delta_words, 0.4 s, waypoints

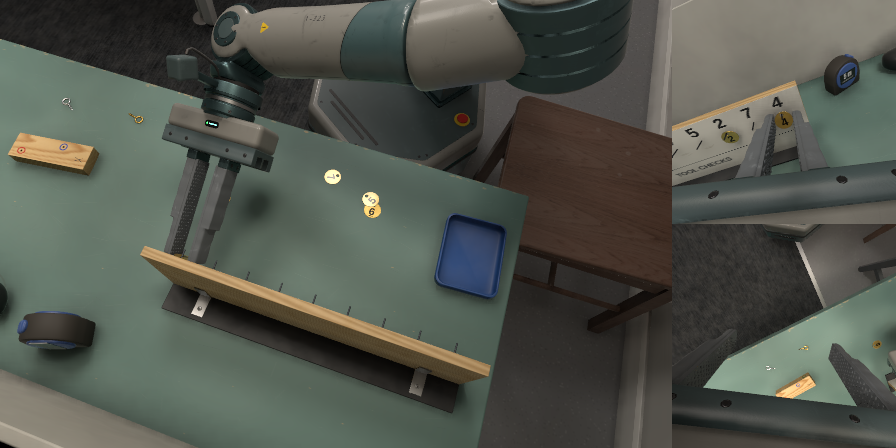R -287 400 548, 0 100 0, 58 0 -82, 128. L -178 531 189, -30 40 -87, -90 19 40, 24. Camera 620, 1 92 39, 100 -1 0

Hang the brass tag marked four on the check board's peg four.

R right 0 tipaway 0 L left 1 away 1 open 15
